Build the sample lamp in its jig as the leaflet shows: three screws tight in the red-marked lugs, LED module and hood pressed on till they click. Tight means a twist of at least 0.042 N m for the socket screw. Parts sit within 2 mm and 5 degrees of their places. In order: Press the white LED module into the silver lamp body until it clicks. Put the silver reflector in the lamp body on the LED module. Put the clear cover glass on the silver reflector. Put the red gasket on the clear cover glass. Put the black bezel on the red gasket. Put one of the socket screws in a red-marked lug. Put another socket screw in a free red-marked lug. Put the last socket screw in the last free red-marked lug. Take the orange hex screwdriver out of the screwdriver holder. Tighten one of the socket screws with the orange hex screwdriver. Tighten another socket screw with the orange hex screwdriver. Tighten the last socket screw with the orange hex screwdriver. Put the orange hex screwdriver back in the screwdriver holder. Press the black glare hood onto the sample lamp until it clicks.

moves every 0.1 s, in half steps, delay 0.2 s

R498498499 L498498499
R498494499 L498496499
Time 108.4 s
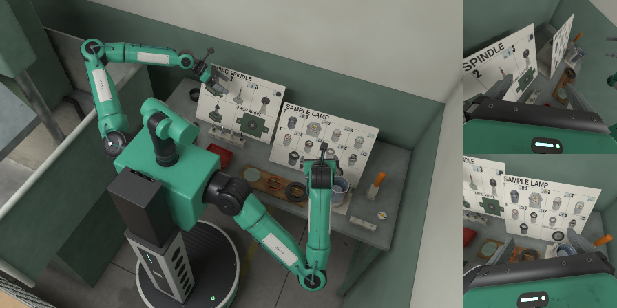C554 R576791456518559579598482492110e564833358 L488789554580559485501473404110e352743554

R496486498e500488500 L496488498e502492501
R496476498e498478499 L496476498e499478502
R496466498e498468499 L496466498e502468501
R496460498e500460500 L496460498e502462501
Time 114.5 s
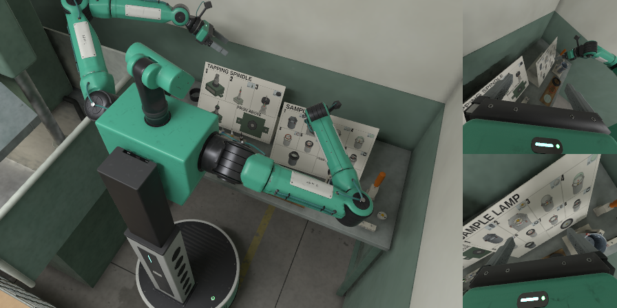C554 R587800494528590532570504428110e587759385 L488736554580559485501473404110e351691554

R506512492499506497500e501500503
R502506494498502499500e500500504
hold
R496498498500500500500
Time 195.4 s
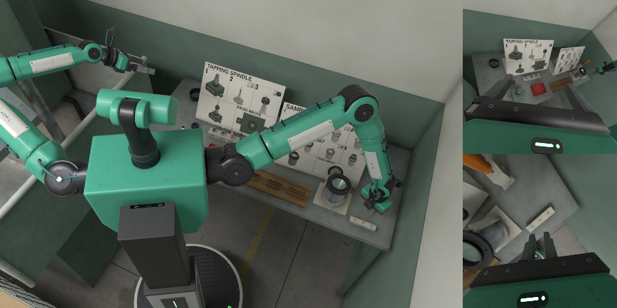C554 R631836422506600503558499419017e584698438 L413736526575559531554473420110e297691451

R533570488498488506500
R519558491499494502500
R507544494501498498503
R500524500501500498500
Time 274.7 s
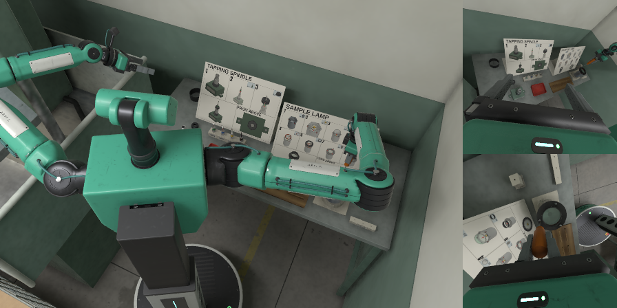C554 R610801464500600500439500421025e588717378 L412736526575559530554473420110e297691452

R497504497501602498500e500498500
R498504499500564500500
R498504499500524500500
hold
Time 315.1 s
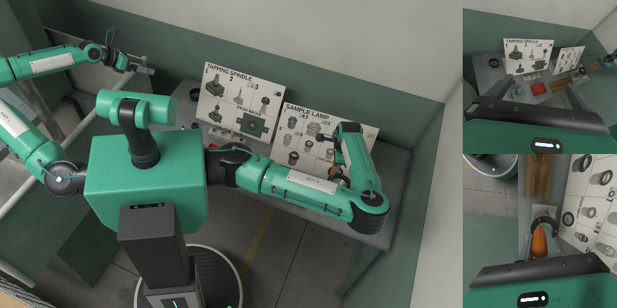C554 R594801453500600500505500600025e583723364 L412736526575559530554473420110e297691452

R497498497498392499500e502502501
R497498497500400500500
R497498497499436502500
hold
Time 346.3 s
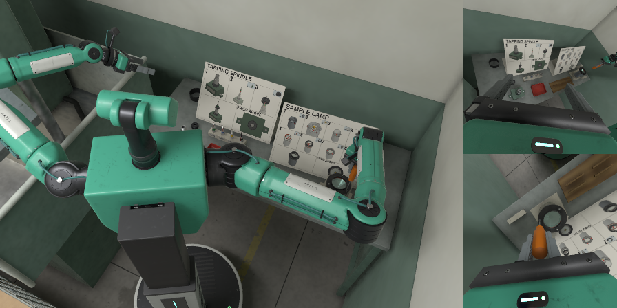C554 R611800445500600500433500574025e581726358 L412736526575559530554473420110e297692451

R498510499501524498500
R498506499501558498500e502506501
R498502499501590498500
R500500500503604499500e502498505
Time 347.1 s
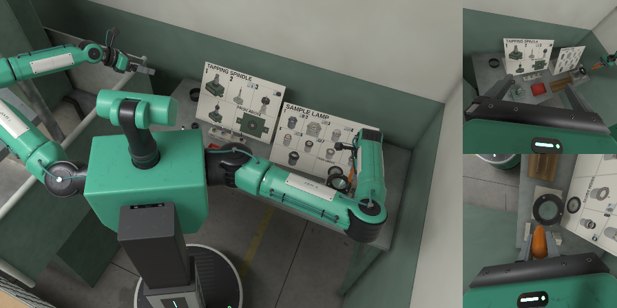C554 R611802445500600500518500598025e581726359 L412736526575559530554473420110e297691451

R498496495503610499500e498502495
R500496494501608498500
R504498495501608498500e501498503
R504500495501608498500
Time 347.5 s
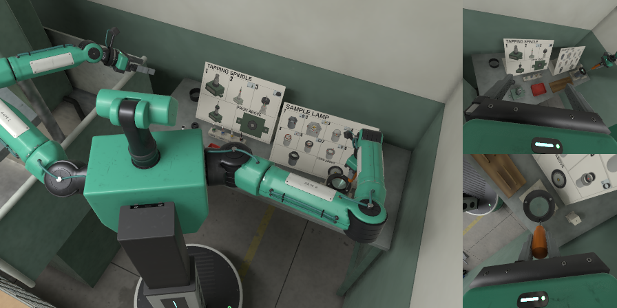C554 R611802445500600500585500553025e581726359 L412736526575559530554473420110e297691452

R503498497499608497500e503504503
R503496499499608497500
R502498501501608498500
R496498500501608498500e502498505
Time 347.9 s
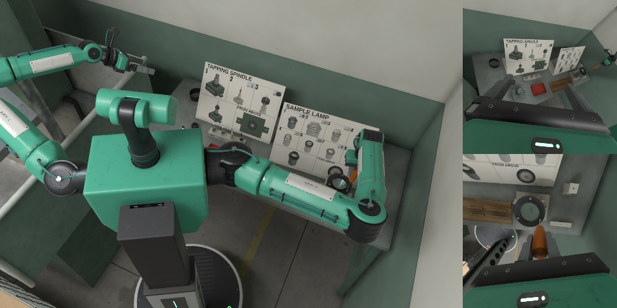C554 R612802445500600500597500474025e581726359 L412736526575559530554473420110e297691452

R494496500501610498500
R493496497501610498500e500502500
R493498495500608500500
R494498493502608501500e498496499
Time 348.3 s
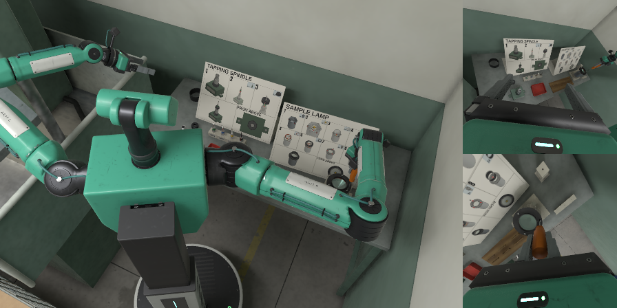C554 R611802445501600500546500411025e581725360 L412736526575559530554473420110e297691452

R495498491500610500500e499500497
R497496492500610500500e500500500
R497496497502610501500
R499498497500608500500e501496503
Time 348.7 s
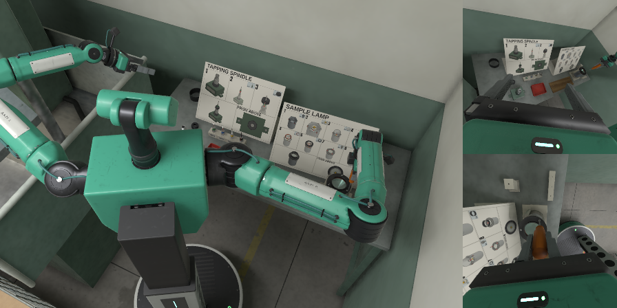C554 R611802444501600500466500406025e581725359 L412736526575559530554473420110e297691451

R500498500500608500500
R498498499501608498500e502504501
R496498498501600498500
R496498498501562498500
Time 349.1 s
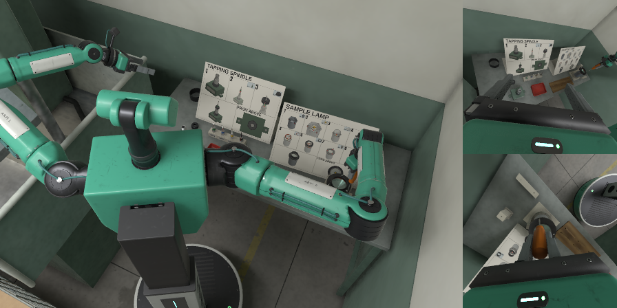C554 R611802444500600500408500461025e581724359 L412736526575559530554473420110e297691451

R497498497500522500500
hold
hold
R499492497500492500500
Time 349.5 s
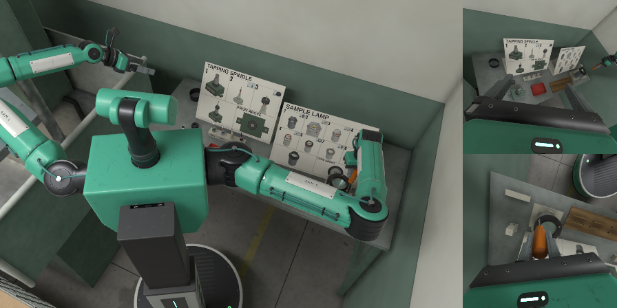C554 R611802444500600500400500498025e581723359 L412736526575559530554473420110e297691452

R499490497500478500500
R497492497500442500500e499506497
R497496497500410500500e499508497
R499496497500396500500
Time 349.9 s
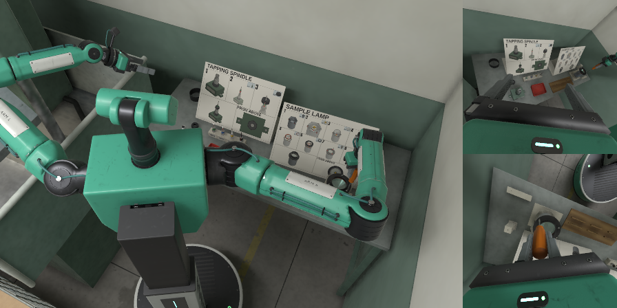C554 R611801444500600500401500484025e581723359 L412736526575559530554473420110e297690452

R501496498500392500500e501502503
R501498498499392502500
R499498497499392502500e502508501
R498498499500390500500
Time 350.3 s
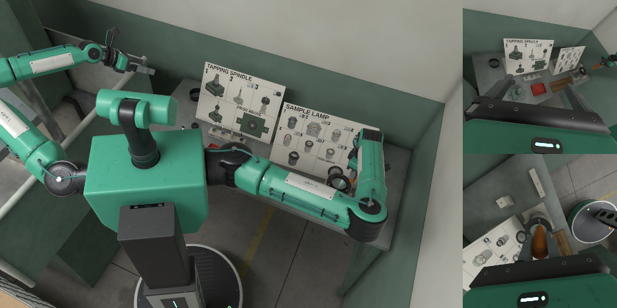C554 R611801444500600500442500419025e581724359 L412736526575559530554473420110e297691452

R498498499500392500500e501500503
R498498499500394500500e501506503
R498498499500392500500
R499498497499392502500e501502503
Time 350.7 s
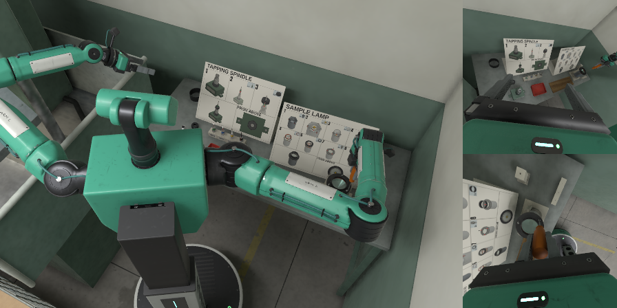C554 R611801444500600500520500402025e581724359 L412737526575559530554473420110e297691452

R498498499499392502500e501508498
R498498499499392502500
R498498499499390502500e503502503
R498498499500392500500
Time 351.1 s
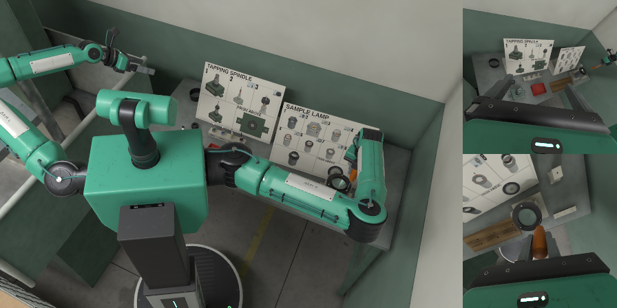C554 R611801445500600500585500448025e581726359 L412736526575559530554473420110e297691452

R496496498500392500500e499504497
R497496497499392502500
R496496498499392502500e501502503
R496498498499392502500e501504503
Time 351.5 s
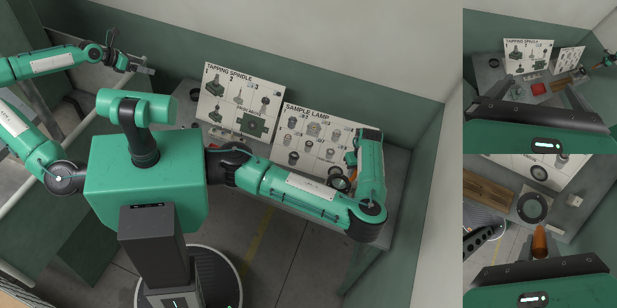C554 R611801445501600500596499527025e581726359 L412737526575559530554473420110e297691452

R496498498499390502500e500504500
R497496497499392502500e500500500
R497496497500392500500e501502503
R497498497500390500500e500500500
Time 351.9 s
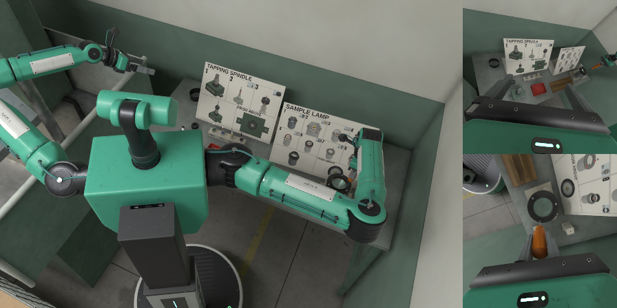C554 R611801445500600500545500589025e581726359 L412736526575559530554473420110e297692451

R497498497499392502500e501504498
R497498497499392502500
R499498497500400500500e501500503
R497498497500436500500
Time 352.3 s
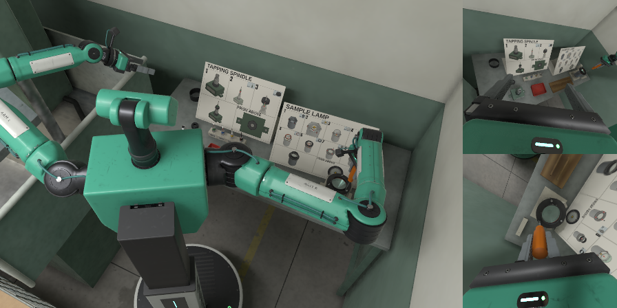C554 R610801445500600500465500594025e581727358 L412736526575559530554473420110e297691452

R497496497
hold
R499498497500500500500
hold
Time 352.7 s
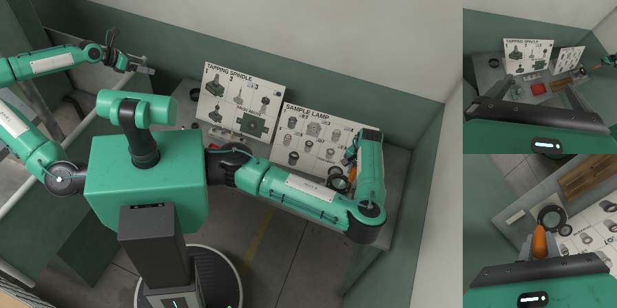C554 R610801445500600500433500574025e581727358 L412736526575559530554473420110e297691452

hold
R499502497501508498500
R499506497501524498500
R499504497500558500500e502502501
R498500499500590500500
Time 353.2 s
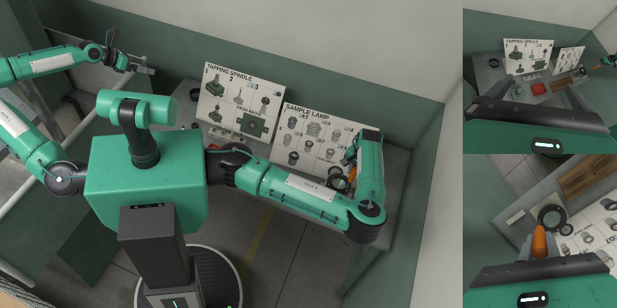C554 R611802445500600500436500577025e581726358 L412736526575559530554473420110e297691452

R498498499501604498500e502498505
R498498499501608498500e501504503
R499498497503608499500
R499498497503608499500e501502503
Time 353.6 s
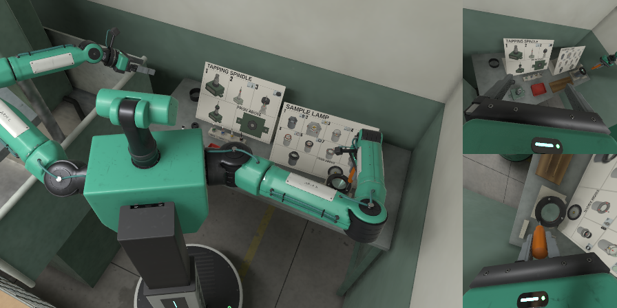C554 R611802445500600500498500600025e581726359 L412737526575559530554473420110e297691452

R499498497501608498500
R501498498501608498500e502500505
R499498497501610498500
R499498497503608499500e500502500
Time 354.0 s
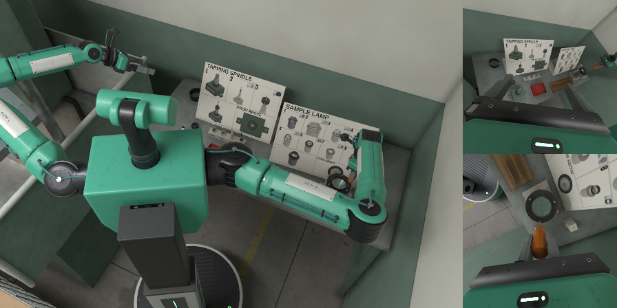C554 R611802445500600500572500569025e581726359 L412736526575559530554473420110e297691452

R501498498503608499500e500502500
R501498498501608498500e502504501
R499498497501608498500
R499498497501608498500e501498503
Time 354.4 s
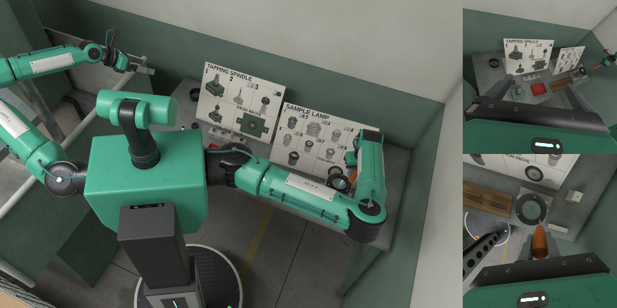C554 R611802445500600500600500494025e581726359 L412737526575559530554473420110e297691452

R498498495501608498500
R497498497501608498500e500502500
R497498497501608498500
R498498495500608500500e501496503
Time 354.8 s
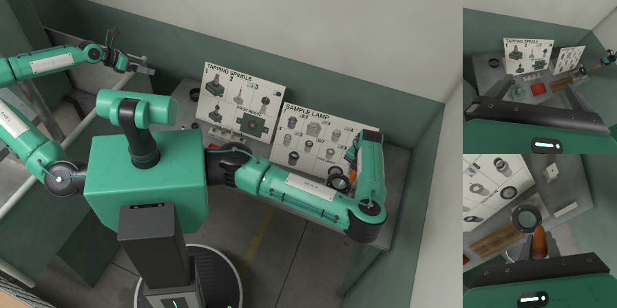C554 R611802445501600500564500423025e581726359 L412736526575559530554473420110e297691452

R498498495500610500500
R497498497500608500500e501498503
R495498496500608500500e502506501
R495498496500610500500
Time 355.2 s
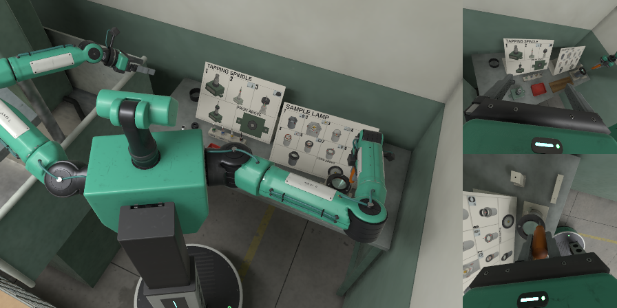C554 R611802444501600501487501401025e581725359 L412736526575559530554473420110e297691451

R496498498502610501500e501498503
R496500498501608498500
R496498498501608498500e501500503
R496498498502602501500
